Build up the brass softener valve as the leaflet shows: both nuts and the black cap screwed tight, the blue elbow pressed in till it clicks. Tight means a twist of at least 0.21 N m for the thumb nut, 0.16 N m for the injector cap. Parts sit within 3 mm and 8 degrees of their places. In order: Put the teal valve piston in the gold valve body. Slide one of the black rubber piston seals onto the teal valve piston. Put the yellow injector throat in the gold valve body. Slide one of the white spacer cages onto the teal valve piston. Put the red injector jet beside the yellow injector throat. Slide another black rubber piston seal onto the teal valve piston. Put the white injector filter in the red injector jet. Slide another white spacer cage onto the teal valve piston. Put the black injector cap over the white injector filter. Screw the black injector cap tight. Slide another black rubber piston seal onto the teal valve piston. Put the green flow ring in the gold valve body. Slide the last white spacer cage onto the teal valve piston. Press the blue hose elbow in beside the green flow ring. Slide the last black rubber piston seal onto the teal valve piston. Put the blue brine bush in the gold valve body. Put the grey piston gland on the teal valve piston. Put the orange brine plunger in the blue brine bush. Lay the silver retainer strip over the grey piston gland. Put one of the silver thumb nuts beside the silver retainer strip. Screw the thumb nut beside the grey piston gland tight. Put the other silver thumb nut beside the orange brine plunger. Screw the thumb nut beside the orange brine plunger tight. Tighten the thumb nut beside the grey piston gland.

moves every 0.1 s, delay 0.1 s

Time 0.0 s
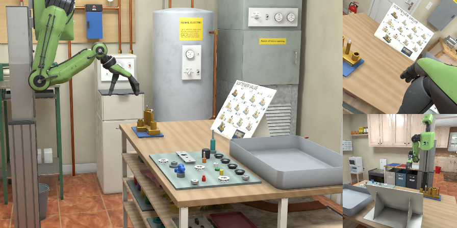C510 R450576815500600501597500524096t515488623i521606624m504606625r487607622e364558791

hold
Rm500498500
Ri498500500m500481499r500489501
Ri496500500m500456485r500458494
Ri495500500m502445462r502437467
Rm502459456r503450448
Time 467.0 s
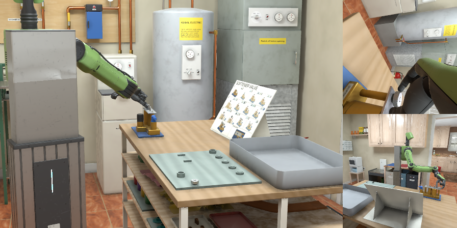C510 R471608919574567499501501600022t515521624i515572626m506544574r490540566e452570823

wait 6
R500499501t500504500i500495500
Rt500505500i500494500
Rt500505500i500494500
Rt500504500i500494500
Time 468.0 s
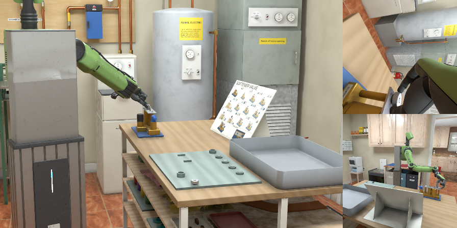C510 R471607919574568499501501600015t515525624i515567626m507543574r490540566e452570824

Rt500499500i501494500
Rt500501500i500498500
Rt501515496i502485495m500500498r500500498
Rt503530490i505472488m500500497r500500497
Rt504539483i507464481m500500497r500500497
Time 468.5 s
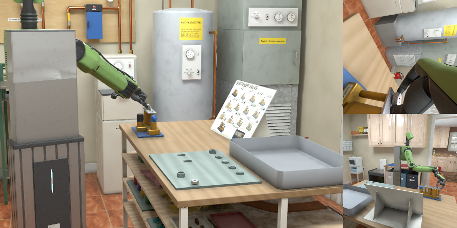C510 R471607919574568499501501600012t515526624i515563625m507544573r490540565e452570824

R500500500500504502500m500500497r500500497
R500499500500507504500t504538483i507464481m500500497r500500497
R500499501501509506500m500500497r500500497
R500499501501510506500t505538483m500500497r500500497
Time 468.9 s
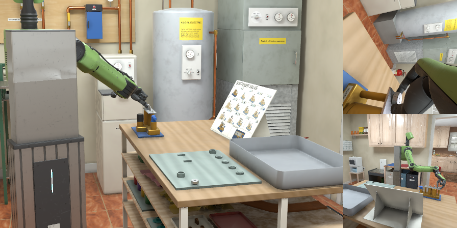C510 R471607919570571494509500600011t514527624i516562625m507544569r490540561e450570826

R501499500500510506500
R502499500500509505500i507464481m500500497r500501497
R501500500500505503500t505531488i505470486m500500497
R501500499500502501500t504526491i504475490m500500497r500501498
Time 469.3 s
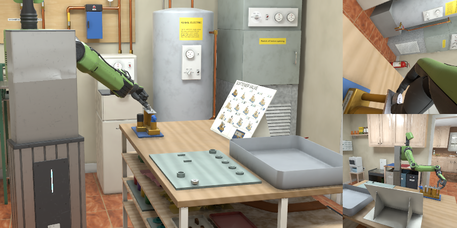C510 R471607920563576486521501598011t514527624i515562625m507544565r490541558e447570829

Rt505528490i505474489m500501497r500501498
Rt505532488i506470487
Rt504526491i505476490
Rt501509498i501491498m500500501r500500501
Rt500499500i497501500m500499501
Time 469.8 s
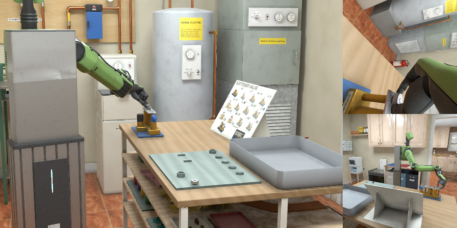C510 R472607919563576486521500598011t515527624i523562626m507545563r490542556e447570829

Rt499497500i491503500m500499501
Rt500496500i497503499
Rt500496499i499503499
Rt501495500i500507499m500501504r500499504
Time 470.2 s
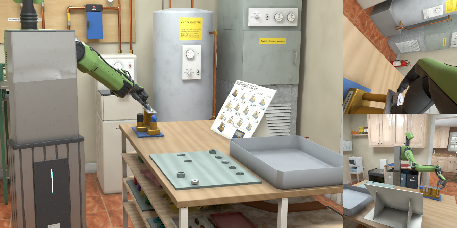C510 R472607919563576486521501598016t514524624i515567626m507544564r490542557e447570829

Rt501497500m500500506r500498506
Ri500504500m500500506r500498506
R499499500t500501500m499500506r500499505
Rm499500505
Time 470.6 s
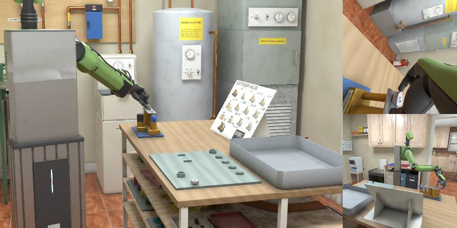C510 R472607919563576486521501598023t515520624i515573625m507544570r490540563e447570829

R499500500
Rr500500501
Ri500499500
hold
R500500499500496498500
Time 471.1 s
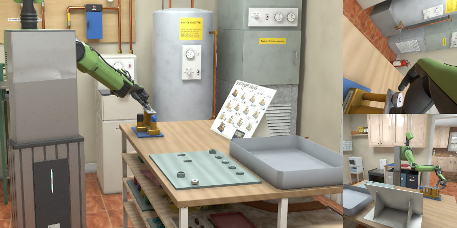C510 R471607919563576486521501598022t515521624i515573625m506544574r490540566e447570829

R500500498499490494500
R500501497499486491500
R499501498499484490500
R499501499500487492500t500504500i500496500
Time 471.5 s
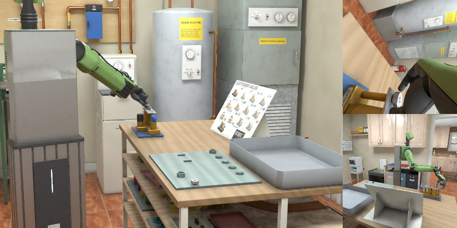C510 R472607919572570495506500600022t515521624i515573625m506544574r490540566e452570824

hold
R499500500500498499500i500496500
Rt500503500i500496500
Ri500496500
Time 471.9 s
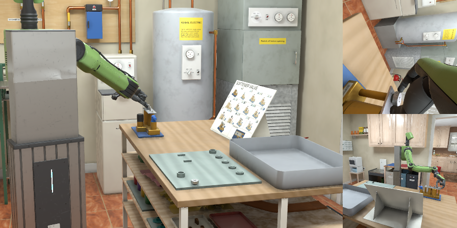C510 R471607919575566502497501600016t515525624i515569625m506544574r490540566e454570822

Rt500500501i500496500
Rt500498500i500496500
Rt500501500i499500500
Rt502518495i502484495m500500499r500501499
Rt503534487i505469486m500500497r500500497
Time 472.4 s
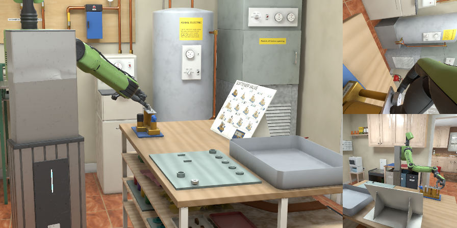C510 R471607919575566502497501600015t515524624i515566626m506544574r490540566e454570822

Rt505543479i508460477
Rm500500497r500500497
Ri507460477m500500497r500500497
Rm500500497
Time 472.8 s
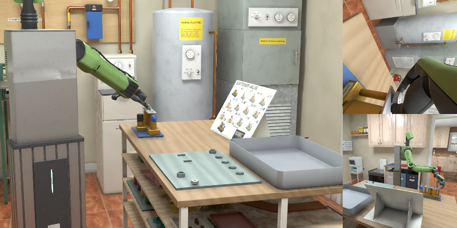C510 R472607919575566502497501600010t515528624i516564625m506544570r490540562e454570822

R501499502501511506500m500500497r500500497
R504497504503529518500
R503497504503532519500m500500497r500501497
R501498501501518510500t508542479i507461479m500500497
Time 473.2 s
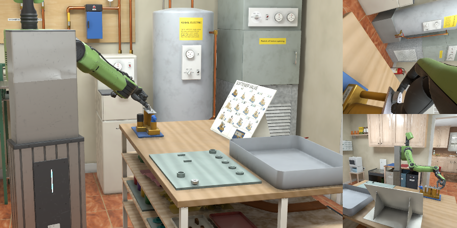C510 R472607919562577486523499597011t513527624i517562624m506544567r490540559e446569831

hold
R502499498t509540481i506465482m500501497r500501499
Rt509541480i507464481
Rt504522493i503480493m500500499
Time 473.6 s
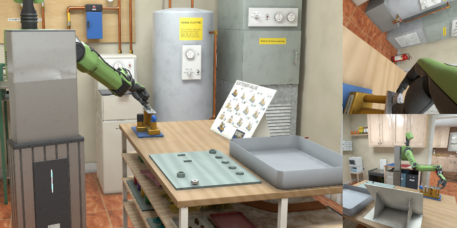C510 R471607920556580482531500595011t513528624i516562624m506545563r490541557e445569832

Rt499500500i501500500m500499502r500499501
Rt500499500i500501500
Rt500498500i499502500
Rt500497500i499503500
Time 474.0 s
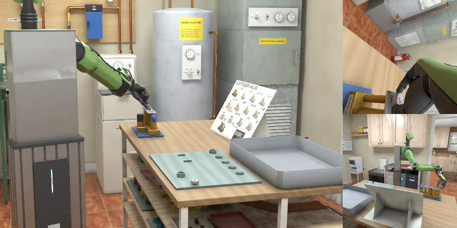C510 R471607919557580481531500595014t513526624i517565625m506544565r490541557e445569832

Rt500493500i499506500m500500502r500500502
R500500499500500500500t501495500i499508500m500500506r500500505
Rm500500506r500499506
Rt501500500i499501500m500500506r500500505
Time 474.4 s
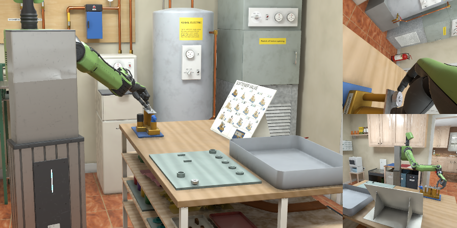C510 R472607919557580481531500595023t513520624i516572625m506544569r490540561e445569832

R499500501t501501500m500500504r500500503
Rr500500502
hold
Rm500500501r500500501
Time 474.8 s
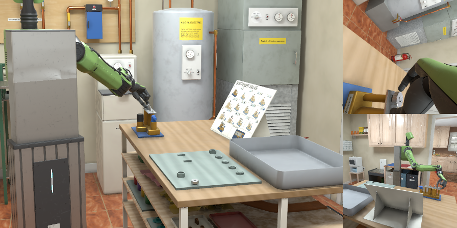C510 R472607919557580481531500595022t514521624i515573625m506543573r490540565e445569832

R500495500
R500488500500502500500
R501483500500503500500
R500482499500503500500
R500487499
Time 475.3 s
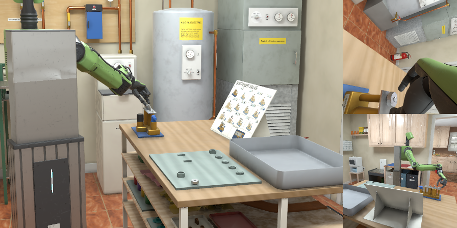C510 R472602919556580480534500594022t514521624i515573625m506543574r490540566e445567833

R500493500
hold
hold
hold
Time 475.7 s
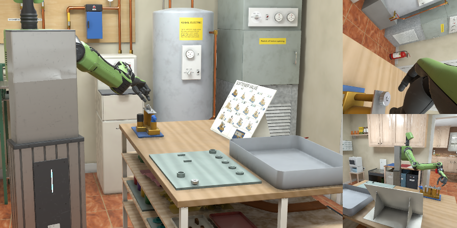C510 R472600919556580479535500594022t514521624i515573625m506543574r490540566e445566833

Rt500499501i500502501m500500501
Rt500492502i501510503m499501512
Rt500481502i504521502m498513534
Rt501473499i506523500m498544547
Rt501476497i505520497m500558537
Ri505513497m502544515
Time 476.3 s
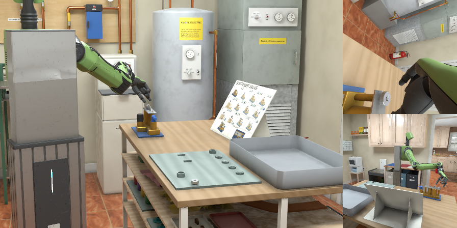C510 R472600919556580479535500594069t515498626i520597627m504569619r490540566e445566833

Rt500493498m502525501
hold
hold
hold
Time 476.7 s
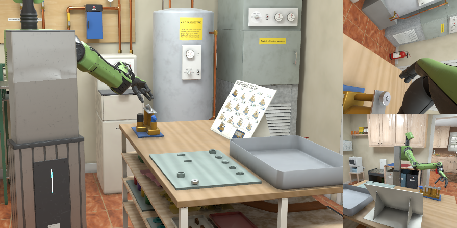C510 R472600919556580479535500594096t515488623i523606624m506605625r490540566e445566833

hold
R508492500498503501500t500513501i500492501m500491500
R519483501495505501500t500517501i500488501m500487500
R528474500493506503500t500515500i500487500m500487500
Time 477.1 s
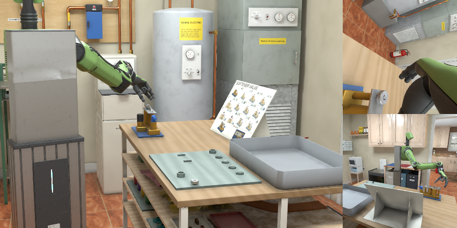C510 R476596919554580474538504592084t515499624i523598626m506598625r490540566e444563836

R534469496492507504500t500513500i500489500m500488500
R537466492492507506500t500514500i500488500m500488500
R538466487493506507500t500513500i500487500m500488500
R537468483494505507500t500505500i500488500m500488500
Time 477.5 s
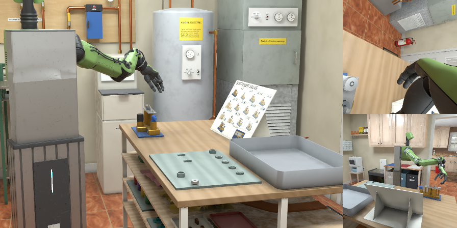C510 R490583916544580460546518587052t515515624i523582625m506583625r490540566e444549843

R537469479495504508500t500502500i500495500m500495500
R537471476496503509500t500502500i500496500m500495500
R536473473497502509500
R535475470498501509500t500509499i500494499m500495499r500500499
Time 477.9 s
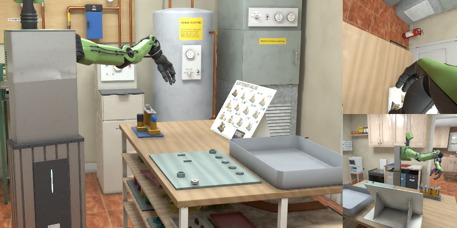C510 R506571905531582453547530583042t515518624i523575625m506575625r490540566e450534843

R535477467499501510500t500501500i500499500m500499500r500500501
R534480465500500510500t500508499i500496499m500496499r500500499
R533483463501500510500t500497501i500502501m500502501r500500501
R532484462502499509500
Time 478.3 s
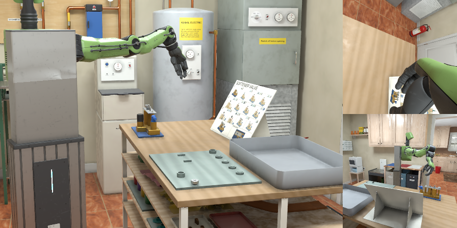C510 R520562891518586453542537583033t515524624i523572625m506572625r490540566e458523837

R531484461504499508500
R531485460505498507500i500501500
R530488458506498507500
R529491457506498506500
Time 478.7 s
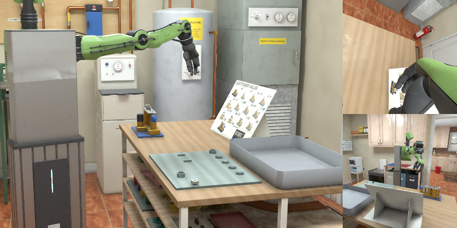C510 R533556874509591459536535586039t515520625i523574626m506575626r490540566e468517827

R527495455506498506500
R524501454506498506500
R522507453506498507500
R518512453505498507500
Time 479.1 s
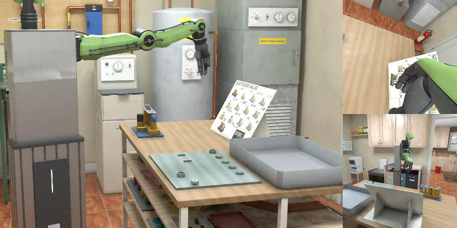C510 R542556857502594467531531590040t515520625i523574626m506575626r490540566e474516817

R515516453505498507500
R512520454506498507500
R510523454506498507500
R509523454506498505500
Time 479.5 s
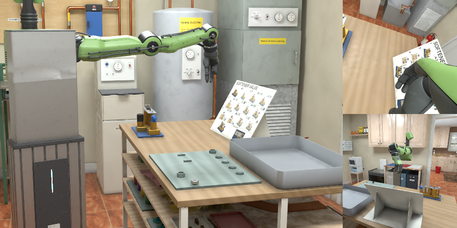C510 R549565835492597476524525594040t515520625i523574626m506575626r490540566e482522801

R508522453507498504500
R507521455507498502500
R505521458506499501500
R502518466505499501500
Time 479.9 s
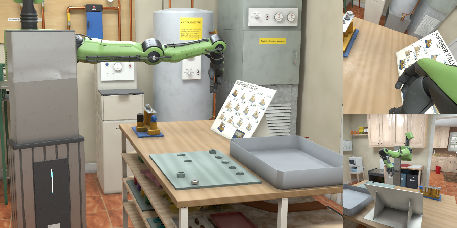C510 R552575816489598486521516596040t515520625i523574626m506575626r490540566e484530790

R500514475503499501500
R500508487
R499503496500500500500
hold
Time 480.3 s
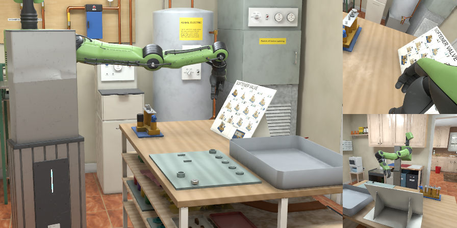C510 R552579809488599489520513597040t515520625i523574626m506575626r490540566e485534787

hold
R500499500
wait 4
R500499500 B500500497
B500500487
